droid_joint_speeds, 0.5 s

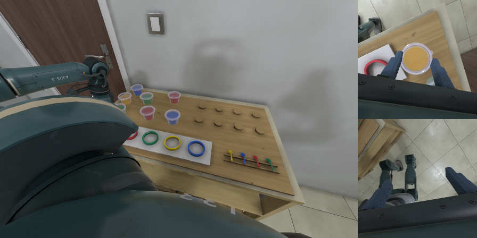R joints 156 63 -113 120 -47 108 -122, 281 -265 337, 0 0 -100, 0 -100 0, 110. L joints 80 122 -87 113 -92 97 -16, 141 575 89, -27 4 -96, 12 99 1, 58. Torso joints 347. Base. Head 45 43. Camera 88 59 460, 52 52 -68, 71 -71 0

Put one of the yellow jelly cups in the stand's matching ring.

[0.00, 0.00, 0.00, 0.00, 0.00, 0.00, 0.00, 0.00, -0.01, -0.05, 0.01, -0.02, 0.01, 0.01, 0.03, 0.22, 0.000, 0.000, 0.000, 0.000, 0.00, 0.00]
